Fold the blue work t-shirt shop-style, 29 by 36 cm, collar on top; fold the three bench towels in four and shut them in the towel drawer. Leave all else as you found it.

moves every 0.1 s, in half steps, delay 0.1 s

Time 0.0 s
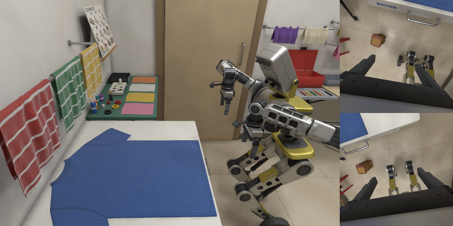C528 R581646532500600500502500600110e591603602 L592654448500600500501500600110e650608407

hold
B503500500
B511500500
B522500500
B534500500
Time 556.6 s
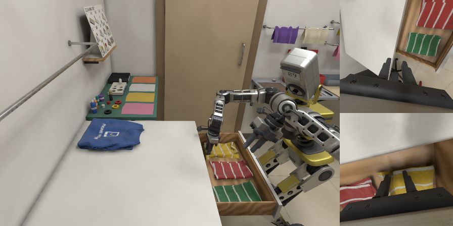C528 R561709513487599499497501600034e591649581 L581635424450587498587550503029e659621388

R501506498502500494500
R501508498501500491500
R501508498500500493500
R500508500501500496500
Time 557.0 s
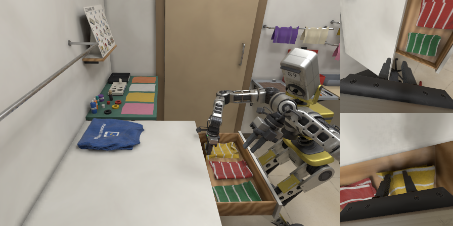C528 R561711513490600500497500600034e591649580 L581635424450587498587550503029e659621388

R500506500
R500504500
R500502500500500500497
R500502500500500500509
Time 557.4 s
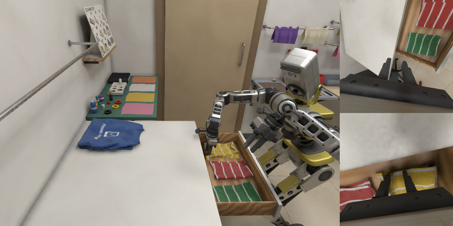C528 R561712513492600500497500600034e591650580 L581635424450587498587550503029e659621388

hold
hold
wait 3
R500500500500500500497
R499500502
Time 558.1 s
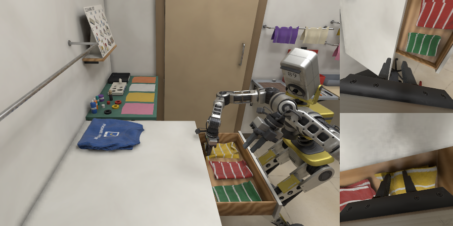C528 R561712513492600500497500600033e591650580 L581635424450587498587550503029e659621388

R499500504500500500496
R499500504
R499500504500500500496
R499500504
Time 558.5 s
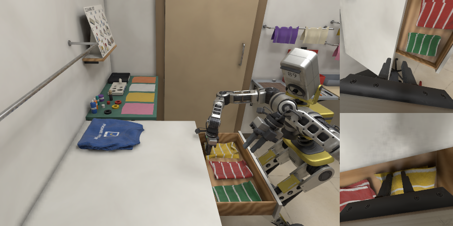C528 R561712513492600500497500600026e591650580 L581635424450587498587550503029e659621388

R501500506500500500496
hold
R499500504500500500496
R499500504
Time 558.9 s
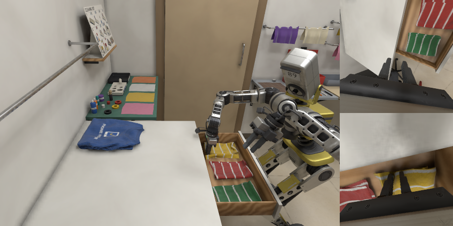C528 R561712514492600500497500600018e591650581 L581635424450587498587550503029e659621388

R501500506500500500493
R500500507500500500493
R499502509500500500495
R498502506
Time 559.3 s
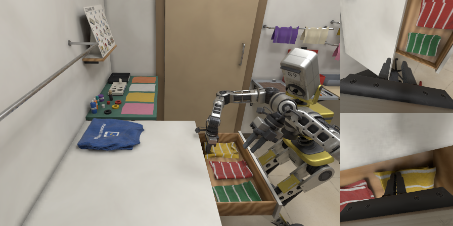C528 R561712515492600500497500600004e591650582 L581635424450587498587550503029e659621388

hold
hold
R500500500
R501496498
R501490496
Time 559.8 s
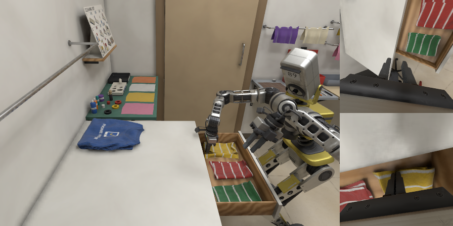C528 R561712516492600500497500600002e592650583 L581635424450587498587550503029e659621388

R500486493
R500486493
R501492496
hold
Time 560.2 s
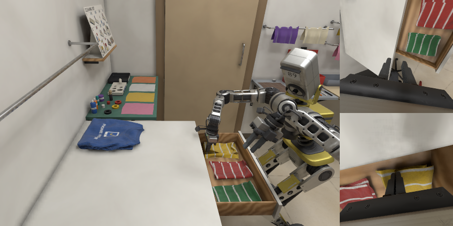C528 R561709515492600500497500600002e591649582 L581635424450587498587550503029e659621388

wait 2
R500496497
R500492497503502500500
R499488494506502499500
R500488493507500500500
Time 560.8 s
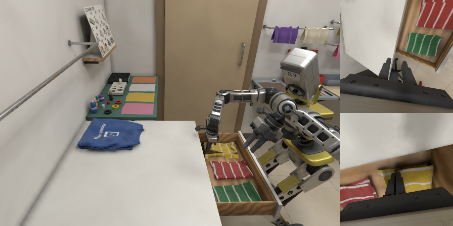C528 R561708514493600501497499600002e591648581 L581635424450587498587550503029e659621388

R500488490507500500500
R500490490507500500500
R500492490510500500500
R501494488513500499500
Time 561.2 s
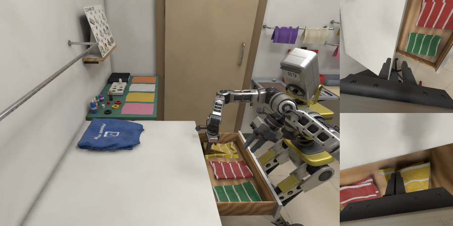C528 R561706512493600506498494600002e590647577 L581635424450587498587550503029e659621388

R500494486513500499500
R499496484513500502500
R499498484513500502500
R499500487514500500500
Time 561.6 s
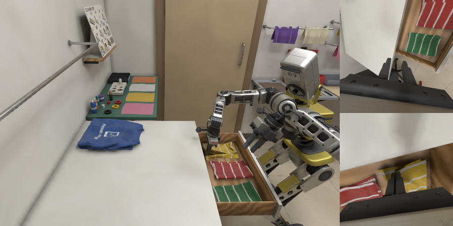C528 R561705509493599515498485599002e589645569 L581635424450587498587550503029e659621388

R500504490517500500500
R500508490516500502500
R501510491512500501500
R501510496509500501500
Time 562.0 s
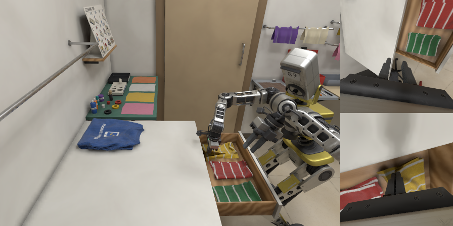C528 R561705507492596527498473596002e590645560 L581635424450587498587550503029e659621388

hold
hold
hold
R500502497494500498500
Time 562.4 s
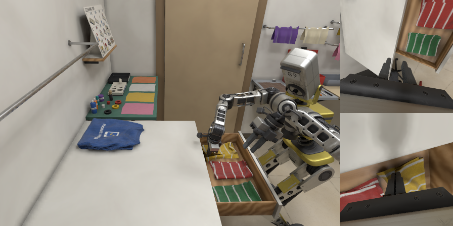C528 R561707506492595530498469595002e590645557 L581635424450587498587550503029e659621388

R500504497488498499500
R502504497481498499500
R501504496475500497512e497504542
R500502493472500498500
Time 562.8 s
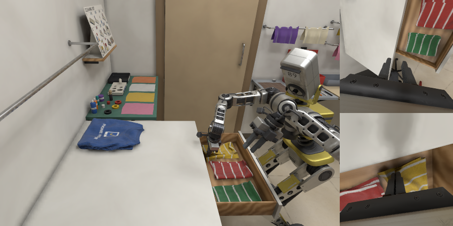C528 R561707506492597522497477597002e590646561 L581635424450587498587550503029e659621388

R499498487474500499500
R502498484481500499500
R501500481488500499500
R501502481491500499500
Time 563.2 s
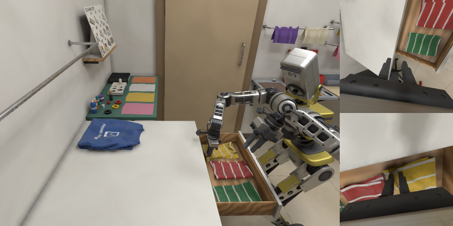C528 R561707503493600504497496600014e590648568 L581635424450587498587550503029e659621388

R502500480
R501496481497500500500
R502494484499500502503
R504488491
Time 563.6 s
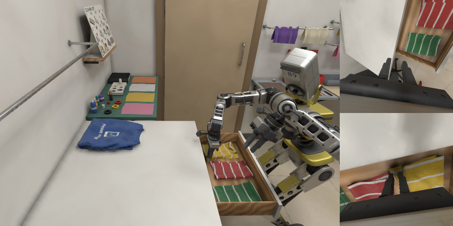C528 R562707499494600500497500600014e590648566 L581635424450587498587550503029e659621388

R505484496
R507482500
R509482501
R512484501500498500500
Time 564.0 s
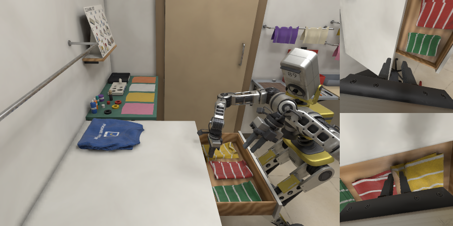C528 R563704498493600500497500600017e589647566 L581635424450587498587550503029e659621388

R512486501501494498504
R510486502500494497500
R512488504500494497504
R514488505501492498500
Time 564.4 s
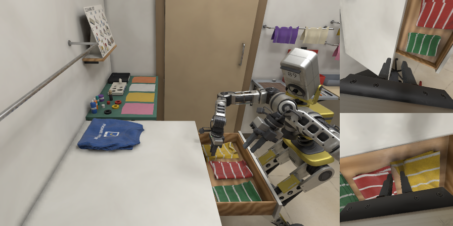C528 R565701498494600500494500600021e589646567 L581635424450587498587550503029e659621388

R514488505501492498500
R514490508501492498500e499486512
R516492509501494498503e499486512
R517492507501494498500e501494513
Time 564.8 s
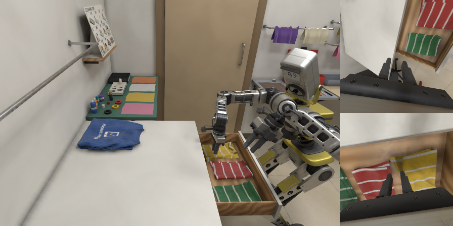C528 R569698500495600500487499599025e589643570 L581636424450587498587550503029e659622388

R516490509500492500500
R518494510500492497500
R519494511500494497503
R516496509501494498500
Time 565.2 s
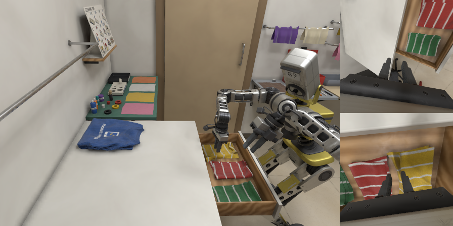C528 R572697501496600500482499598025e589643572 L581635424450587498587550503029e659621388

R511498508
hold
R502500501
hold
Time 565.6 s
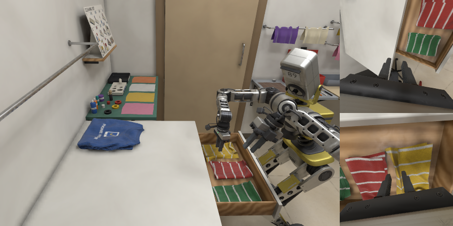C528 R574696503497600500480499598028e589643574 L581635424450587498587550503029e659621388

hold
R504498501500494500500
R509498501498486499500
R512498504500478497500
R515498506500474497500
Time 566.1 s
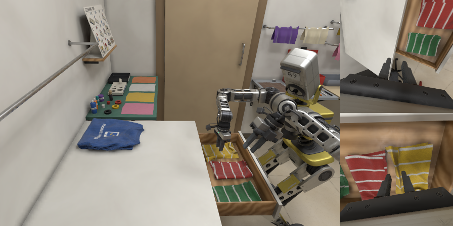C528 R575696503497600500475500597028e589643574 L581635424450587498587550503029e659621388

R517498507501472498500
R519498508501472498503
R517498507500472497500
R517498507500472497500
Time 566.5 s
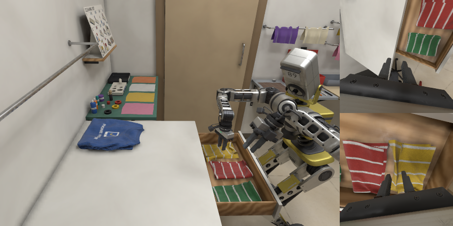C528 R579695504499600500456500590028e590643576 L581635424450587498587550503029e659621388

R518500505500472497500
R518500505500472497500
R517500507500470497500
R517500507501470498500
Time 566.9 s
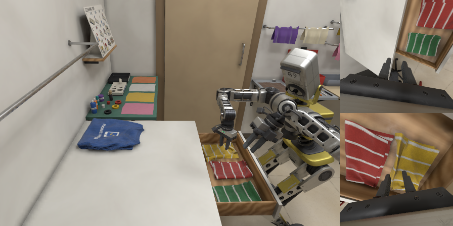C528 R583695506501600499436501576031e590644578 L581635424450587498587550503029e659621388

R515500506501472498503
R515500506500472497500
R517500507500472497500
R517500507500472497500
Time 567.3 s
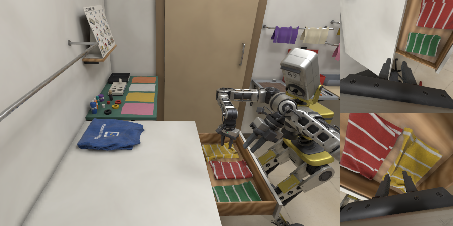C528 R587695507503600499420503560034e590644580 L581635424450587498587550503029e659621388

R518500505500472497500e500494503
R518500505500472497500
R515500506498472499500
R515502506498472499500
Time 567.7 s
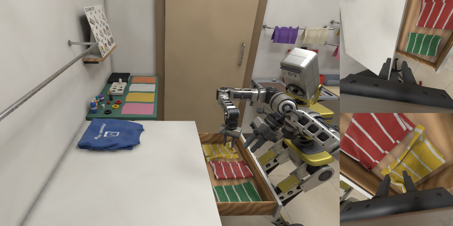C528 R591695509505600500409504542034e590644581 L581635424450587498587550503029e659621388

R517502507498472499500
R517504507500472497500
R517504507500472497500
R517504507498472499500
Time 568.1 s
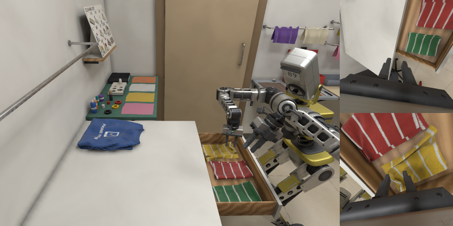C528 R594696510506600500403505524034e591644582 L581635424450587498587550503029e659621388

R515504506498472499500
R515506506497472498500
R515506506497470498500
R514506505498472499500
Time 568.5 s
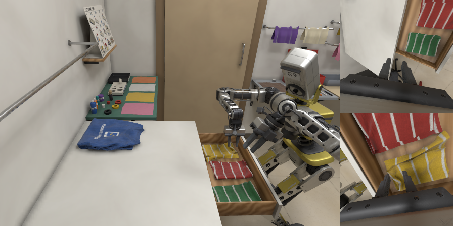C528 R597697511507600499400507503034e591645584 L581635424450587498587550503029e660621388

R515508503500472497500
R514510505500472497500
R512510504498474499500
R512512504498478499500
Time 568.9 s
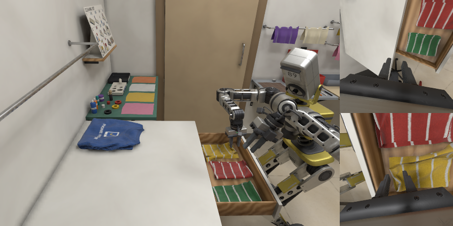C528 R600698512509600500402508481034e591646584 L581635424450587498587550503029e659621388

R512524504498486499500
R510534502500496500500
R507538500e501512498
R503536500
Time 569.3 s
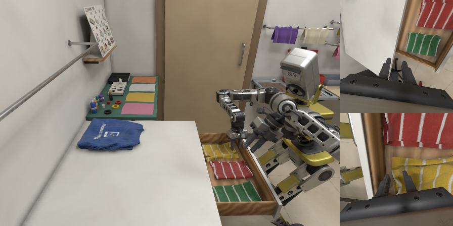C528 R603703513509600500405509471034e592649585 L581635424450587498587550503029e659621388

R500530500
R500522500
hold
R500502500
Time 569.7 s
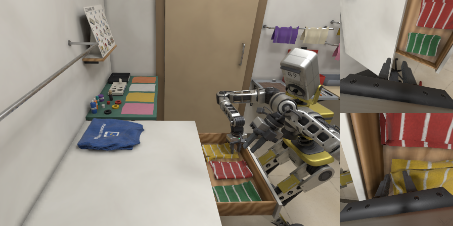C528 R603710513509600500405509471034e592652585 L581635424450587498587550503029e659621388

hold
hold
R500502500499500502500
R499504502499500504500
R499506502500500507500
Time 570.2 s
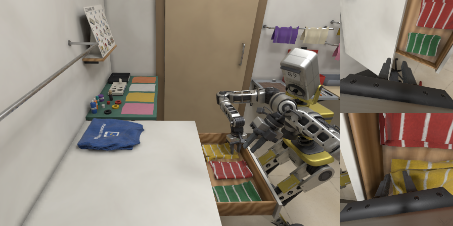C528 R603710513508600500405508471034e592652585 L581635424450587498587550503029e659621388

R500504500500500507493
R498502499499500504500
R494500498500500503490
R492500497
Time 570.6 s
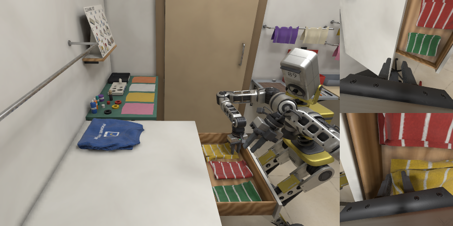C528 R603711513504600500404504471027e592652585 L581635424450587498587550503029e659621388

R494500498500500500494
R494500498
R494500498500500500493
R494500498
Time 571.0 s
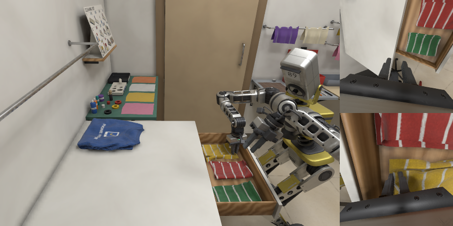C528 R602711513504600500404503471014e592652584 L581635424450587498587550503029e659621388

R494500498500500500495
R494500498
hold
hold
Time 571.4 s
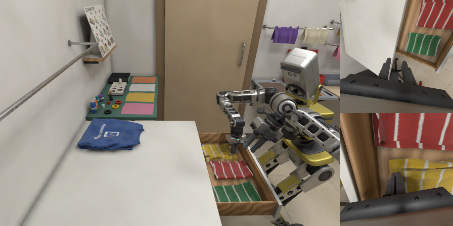C528 R600711512504600500404503471002e592652584 L581635424450587498587550503029e659621388

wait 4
R498498499
R499492494
R501488491
R501488491
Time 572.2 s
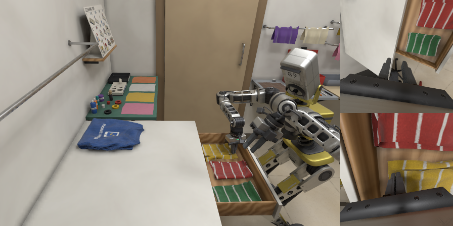C528 R600710511504600500404503471002e592651583 L581635424450587498587550503029e659621388

R502492494
hold
hold
hold
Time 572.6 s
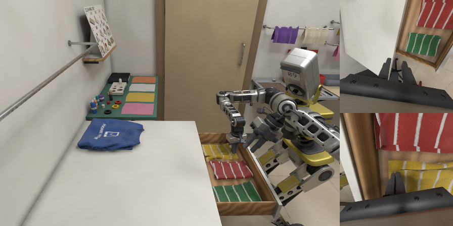C528 R600708510504600500404503471002e592651582 L581635424450587498587550503029e659621388

R500496500500502500500
R501494498
R502492497500504500500
R503490495500504500500
R502488494500504500500
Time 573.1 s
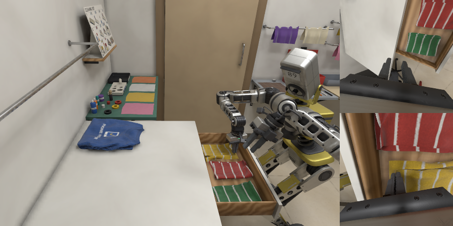C528 R601707510504600500404503473002e591650582 L581635424450587498587550503029e659621388

R502490494500504500500
R505492493500506500500
R505494493500506500500
R506494492500504500500
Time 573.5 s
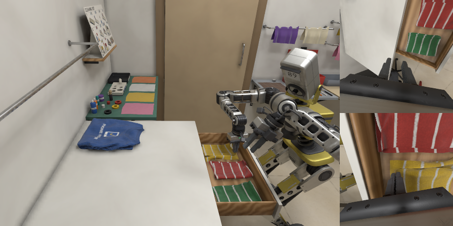C528 R601705509503600500403503476002e591649580 L581635424450587498587550503029e659621388

R505496489501506498500
R505496489501506498500
R505496489500506500500
R505498489
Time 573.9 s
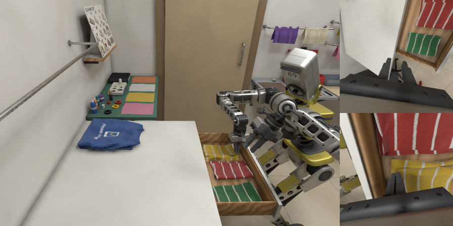C528 R602704506504600500402504480002e591649578 L581635424450587498587550503029e659621388

R504500488500504500500
R504500488500506500500
R505502489500506500500
R504506491500504500500
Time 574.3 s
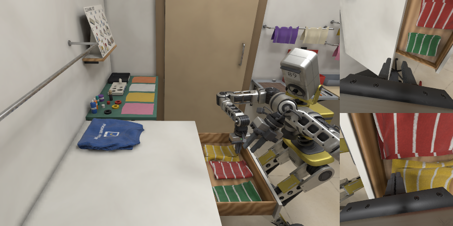C528 R603704504504600500401504484002e590649575 L581635424450587498587550503029e659621388

R503508492500504500500
R502508494
R502506494500502500500
hold
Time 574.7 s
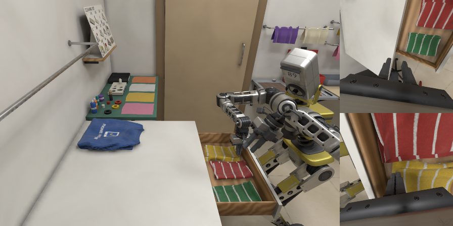C528 R604705502503600500401503486002e590650573 L581635424450587498587550503029e659621388

hold
hold
hold
R497506500
R494512501500502503500
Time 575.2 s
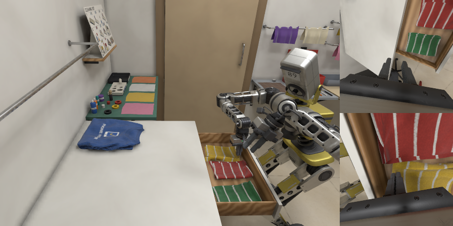C528 R604705502503600500401503487002e590650573 L581635424450587498587550503029e659621388

R494514501499504504500
R499514502499504504510
R503510502500504503500
R509504501
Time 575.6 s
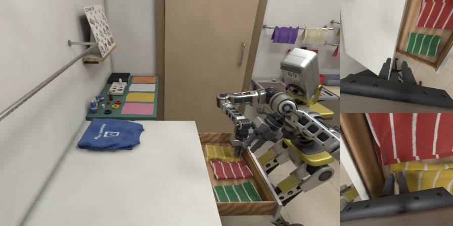C528 R603708502501600500401501489012e590652573 L581635424450587498587550503029e659621388

R513498502
R512494504
R506490502499500502500
R502486501499500502503
